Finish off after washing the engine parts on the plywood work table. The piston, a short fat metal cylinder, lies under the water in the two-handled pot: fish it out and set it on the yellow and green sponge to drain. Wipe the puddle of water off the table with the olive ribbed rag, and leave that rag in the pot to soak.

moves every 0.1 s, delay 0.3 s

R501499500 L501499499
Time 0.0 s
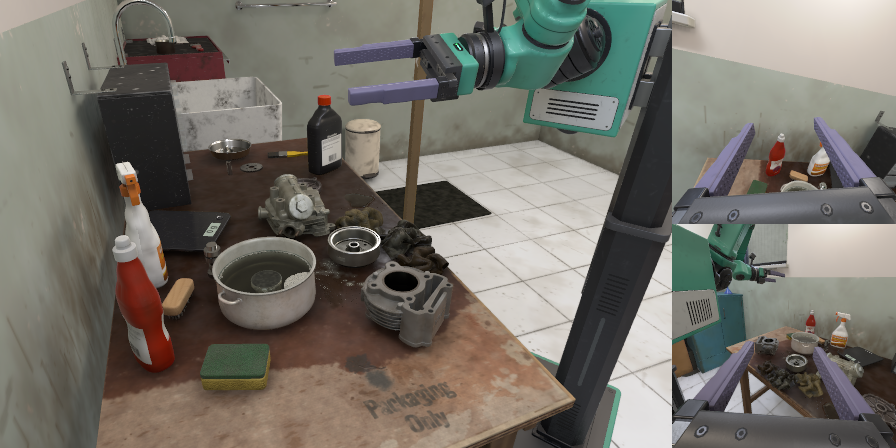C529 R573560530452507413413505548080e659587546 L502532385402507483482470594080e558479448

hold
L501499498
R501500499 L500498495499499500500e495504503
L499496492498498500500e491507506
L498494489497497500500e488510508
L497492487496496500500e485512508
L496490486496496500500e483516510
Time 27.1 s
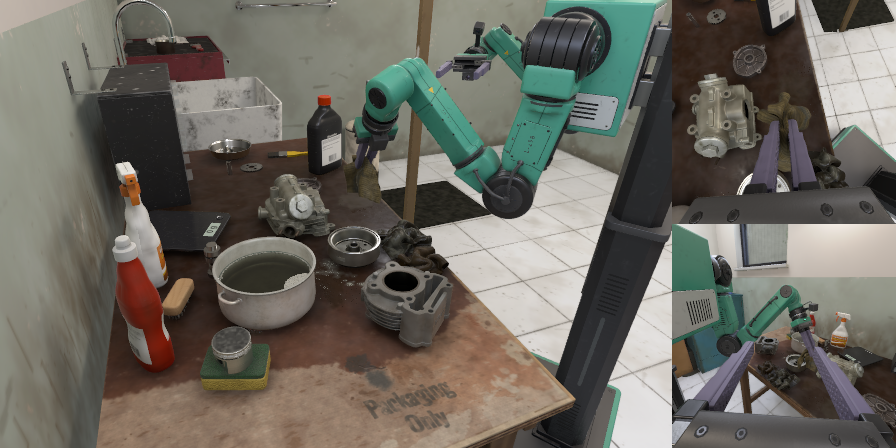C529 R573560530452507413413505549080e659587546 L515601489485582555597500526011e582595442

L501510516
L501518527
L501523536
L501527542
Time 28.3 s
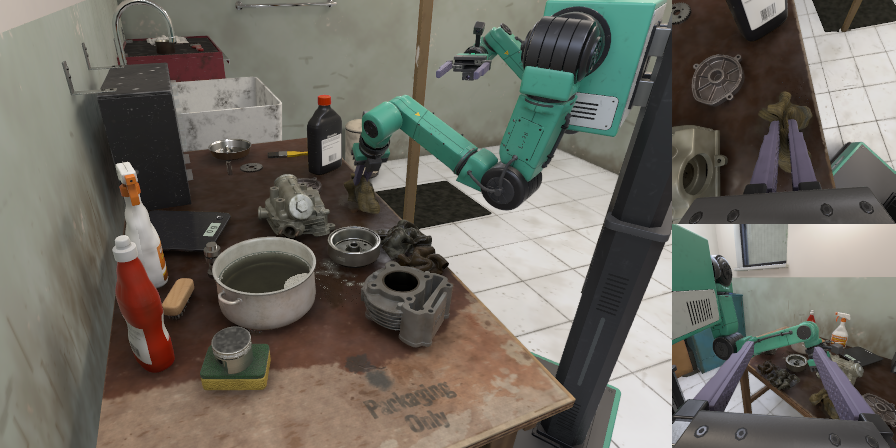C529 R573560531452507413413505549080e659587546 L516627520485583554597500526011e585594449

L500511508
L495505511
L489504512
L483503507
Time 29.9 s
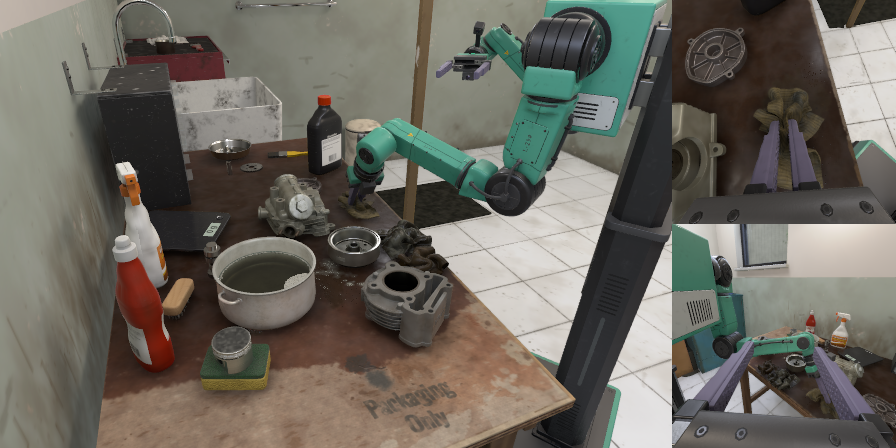C529 R573560530452507413413505548080e659587546 L513637514484582555596501526011e585595445

L514502517
L508502520
L502501521
L497501520
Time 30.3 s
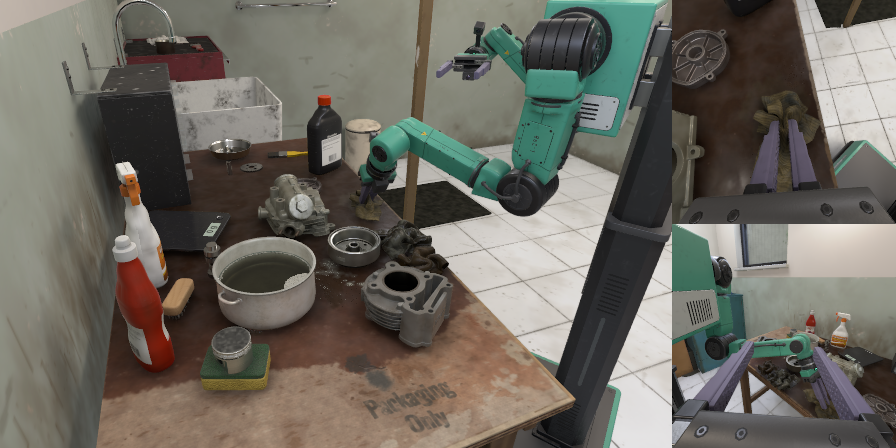C529 R573560530452507413413505548080e659587546 L520637517484582555596501526011e591595445

L492502518
L487501515
L483501512
L480502507
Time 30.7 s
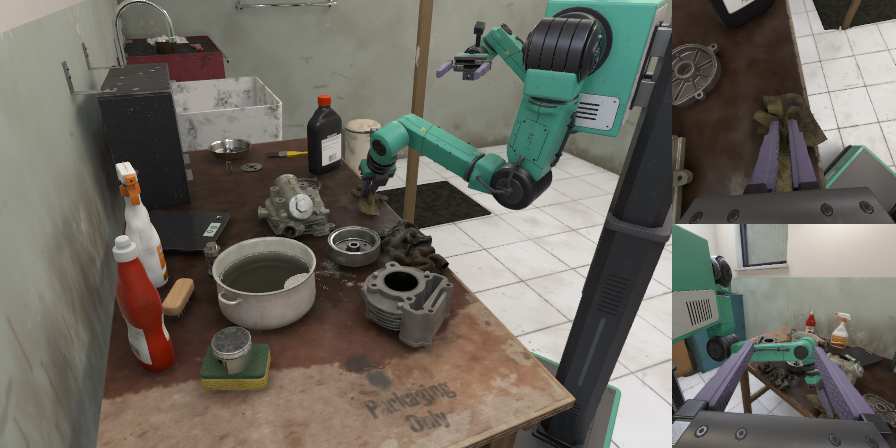C529 R573560530452507413413505549080e659587546 L520637525485582555597500526011e590594450

L479501501e481497502
L480501495
L480502490
L483502486
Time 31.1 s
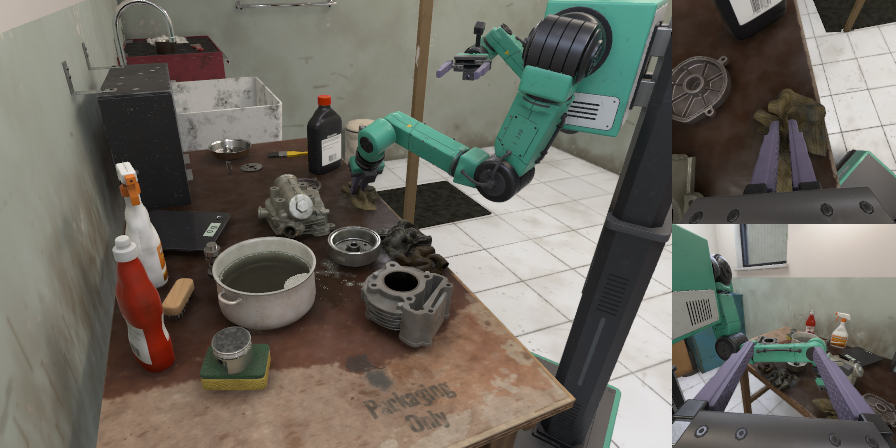C529 R573560531452507413413505549080e659587546 L513637530485582555597500526011e583592455

L487501482
L492501478
L497502477
L502502477
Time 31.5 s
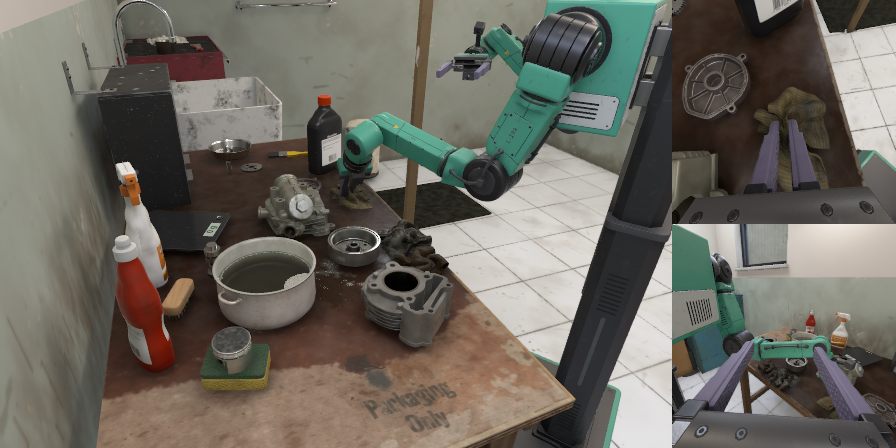C529 R573560531452507413413505549080e659587546 L506637527485582555597500526011e577592454

L506499478
L508490482
L507479487
L504466492500501500500e498500497
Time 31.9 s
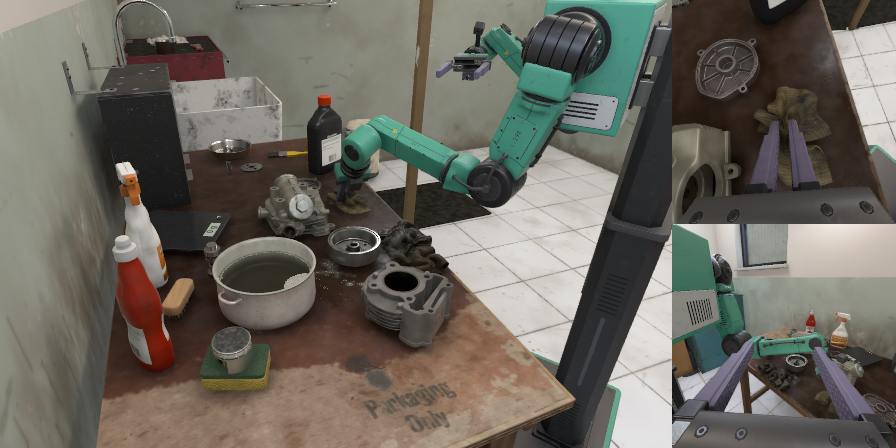C529 R573560530452507413413505548080e659587546 L505637518484582556596501526011e578593450

L503458493e494499499
L504455489e494499501
L506457482e495500500
L509461471e499501495
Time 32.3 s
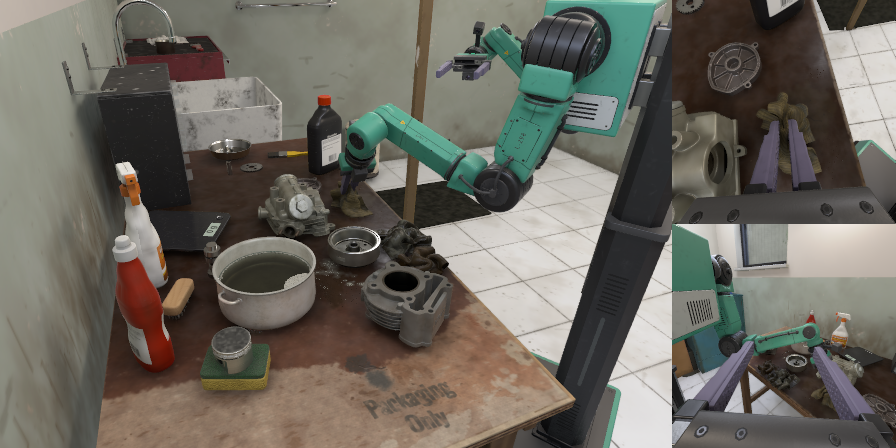C529 R573560530452507413413505548080e659587546 L507626513485582555597501526011e581594447

L512466462e503502491
L513473460e505502489
L513480463e504502490
L510486471e503501492
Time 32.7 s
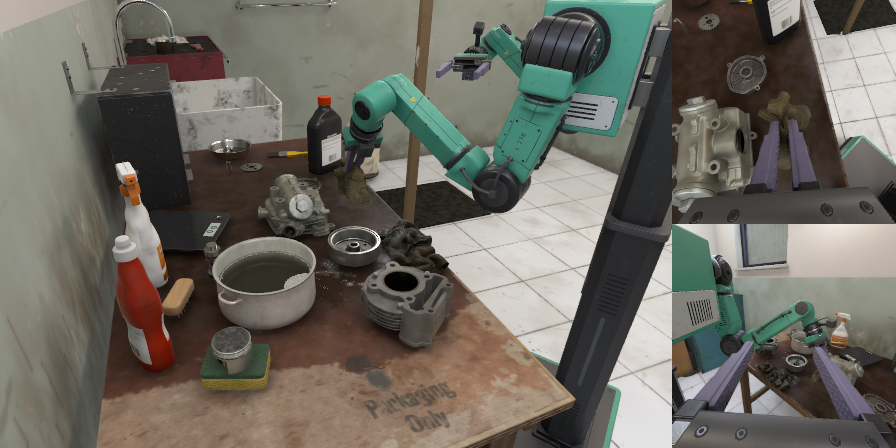C529 R573560531452507413413505548080e659587546 L510609504484582555597501526011e580594446

L506491480
L503495490
hold
hold
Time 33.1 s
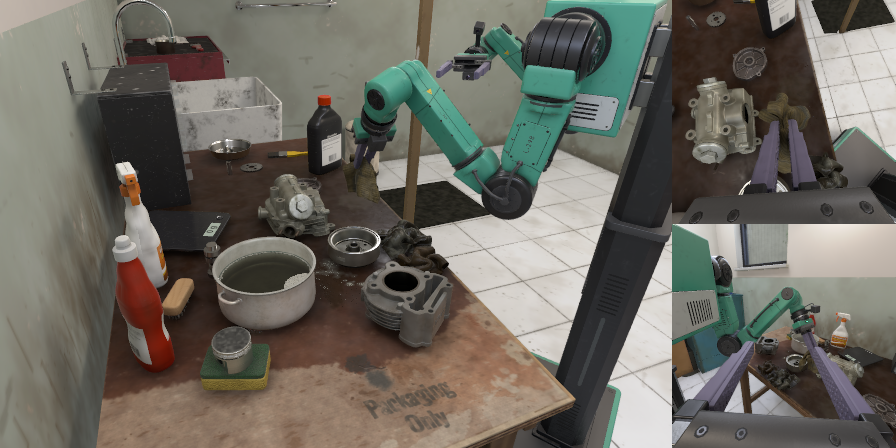C529 R573560530452507413413505548080e659587546 L515601490485582555597501526011e582595442

hold
hold
hold
hold
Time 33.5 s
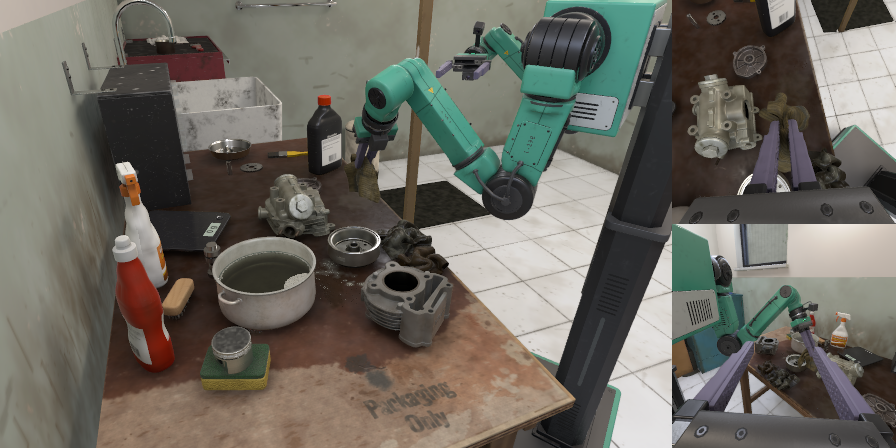C529 R573560530452507413413505548080e659587546 L515601489485582555597500526011e582595441

hold
hold
hold
hold
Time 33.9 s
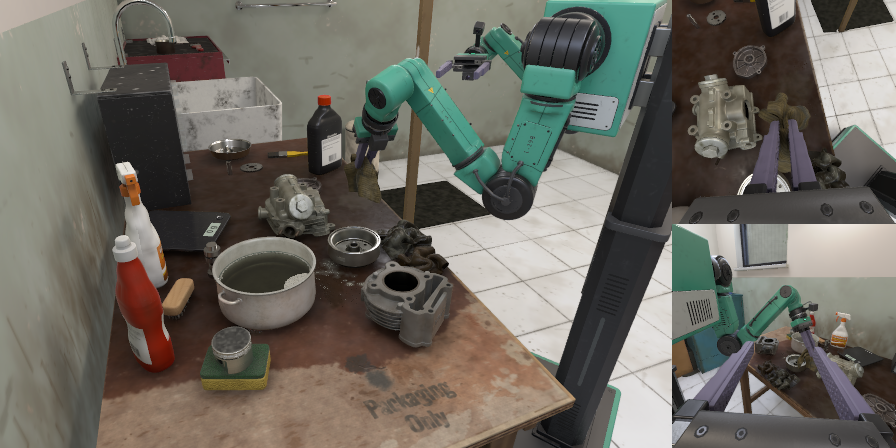C529 R573560530452507413413505549080e659587546 L515601489485582555597500526011e582595441

hold
hold
hold
hold
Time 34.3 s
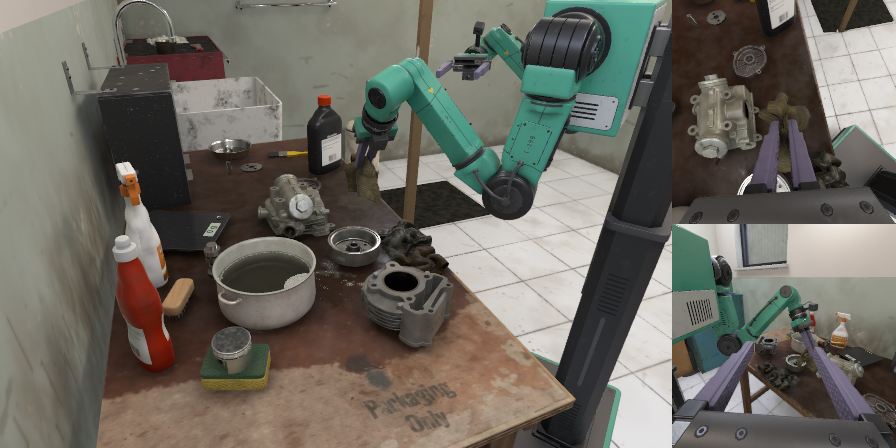C529 R573560530452507413413505549080e659587546 L515601489485582555597500526011e582595441

hold
hold
hold
hold
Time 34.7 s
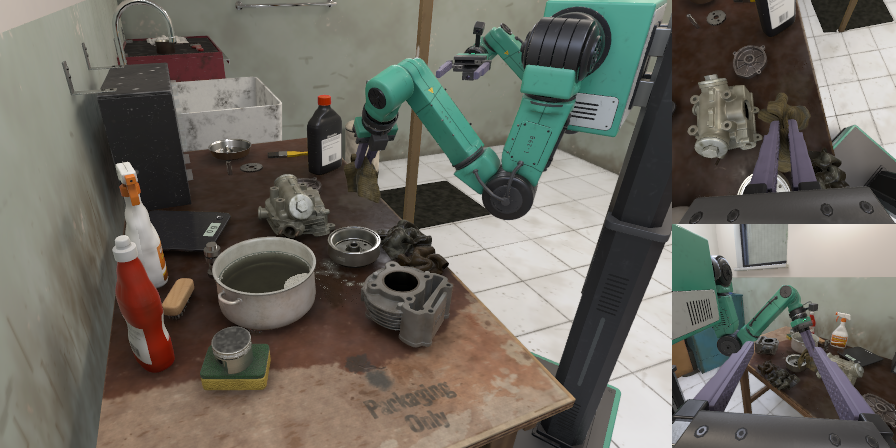C529 R573560530452507413413505549080e659587546 L515601489485582555597500526011e582595441

hold
hold
hold
hold
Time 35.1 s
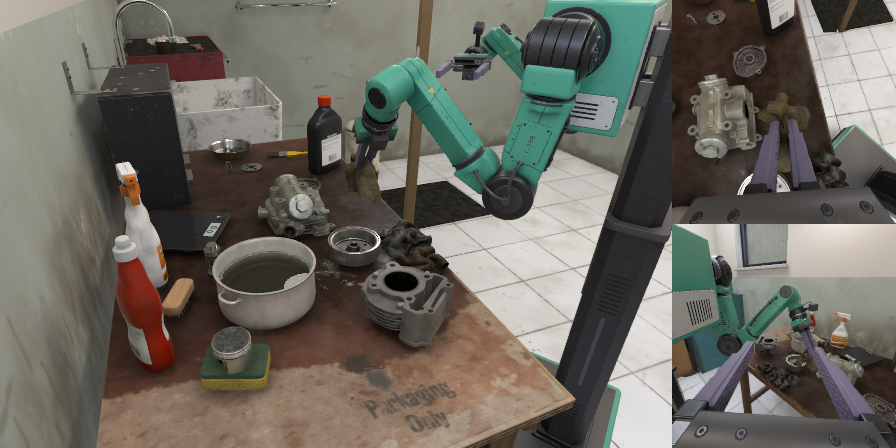C529 R573560530452507413413505549080e659587546 L515601489485582555597500526011e582595441

hold
hold
hold
hold
